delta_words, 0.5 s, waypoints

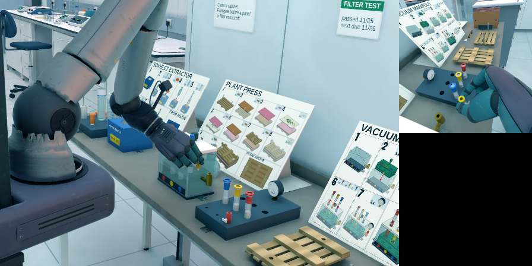R 22 414 1115, 55 73 41, 59 0 -80, 1, tips 16 34 124, 17 56 125, 6 44 64, -10 41 58, -22 41 52. Base. Camera 1340, 2 29 96, 100 -7 0

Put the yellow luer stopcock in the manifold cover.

R left 46 up 62 away 110 ccw 4 close 1t501513496i502489496m500501499r500501499l500500499 B500500500
